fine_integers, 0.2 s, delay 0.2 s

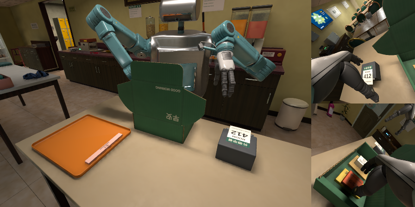R 404 -156 83, 0 0 -100, 41 91 0, 56, tips 15 9 125, 21 81 125, 4 81 125. L 512 113 237, 0 0 -100, -100 0 0, 96, tips 15 12 123, 21 -106 124, 4 -106 125. Base. Camera 1081 -126 458, -89 -3 -45, -2 100 -3
40378,-15650,8265,6663,30693,22,5641,1508,940,12462,2132,8059,12525,377,8102,12530,51215,11292,23696,22194,-22198,-13,9600,1522,1198,12310,2116,-10570,12423,409,-10624,12528,0,0,0

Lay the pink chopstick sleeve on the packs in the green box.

39156,-21752,13164,4974,31069,2,6092,1510,799,12461,2130,8408,12516,380,8432,12525,51210,11274,23695,22197,-22200,-15,9600,1522,1198,12310,2116,-10570,12423,409,-10624,12528,-2,2,-1
